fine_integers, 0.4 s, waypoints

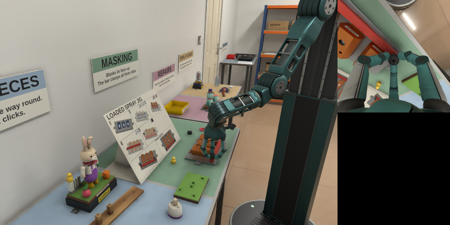R 428 -188 47, -2 -4 -100, 77 63 -4, 21, tips 0 -19 152, 17 10 152, -16 9 152. Base. Camera 1217 356 601, -65 -67 -36, -72 69 0
42753,-18754,4677,-13447,-28375,753,2127,0,-1901,15206,1653,955,15198,-1619,935,15176,0,0,0

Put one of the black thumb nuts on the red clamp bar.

42842,-18897,4677,-24853,-19389,661,669,0,-1136,14886,651,253,14702,-735,344,14776,1,0,1
